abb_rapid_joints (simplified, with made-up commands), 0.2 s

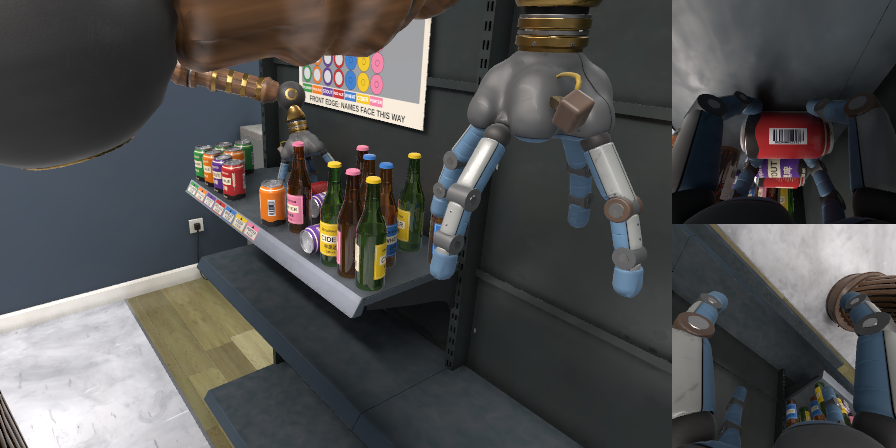R joints 93 91 -78 105 94 -101 -78, 504 -646 299, 0 0 -100, 0 100 0, 195, tips 0 -110 179, 109 0 179, 0 109 179, -109 0 179. L joints 43 80 -101 73 100 -65 -103, 805 231 35, 3 -34 -94, 64 73 -24, 92, tips 0 56 178, 55 1 178, -2 -56 178, -56 -2 178. Torso joints 512. Base. Camera 81 -921 502, 53 76 -38, 82 -57 1
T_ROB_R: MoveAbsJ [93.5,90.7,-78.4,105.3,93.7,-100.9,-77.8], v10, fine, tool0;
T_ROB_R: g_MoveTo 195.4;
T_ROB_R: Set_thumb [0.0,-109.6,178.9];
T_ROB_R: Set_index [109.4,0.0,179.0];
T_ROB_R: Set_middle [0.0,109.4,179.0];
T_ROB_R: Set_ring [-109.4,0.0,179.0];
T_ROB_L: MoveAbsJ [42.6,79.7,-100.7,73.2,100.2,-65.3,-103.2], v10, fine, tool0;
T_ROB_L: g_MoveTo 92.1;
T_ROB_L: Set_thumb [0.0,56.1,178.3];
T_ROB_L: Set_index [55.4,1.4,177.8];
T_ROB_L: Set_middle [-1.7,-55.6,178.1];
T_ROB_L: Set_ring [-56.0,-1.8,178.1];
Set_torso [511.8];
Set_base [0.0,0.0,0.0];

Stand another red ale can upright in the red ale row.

T_ROB_R: MoveAbsJ [93.5,90.7,-78.4,105.3,93.7,-100.8,-77.8], v10, fine, tool0;
T_ROB_L: MoveAbsJ [42.7,79.8,-100.7,73.3,100.2,-65.3,-103.1], v10, fine, tool0;
T_ROB_L: g_MoveTo 75.9;
T_ROB_L: Set_thumb [0.0,46.3,175.8];
T_ROB_L: Set_index [42.0,-0.4,174.7];
T_ROB_L: Set_middle [0.2,-42.2,174.9];
T_ROB_L: Set_ring [-42.4,1.7,175.0];
Set_base [0.0,0.2,0.0];
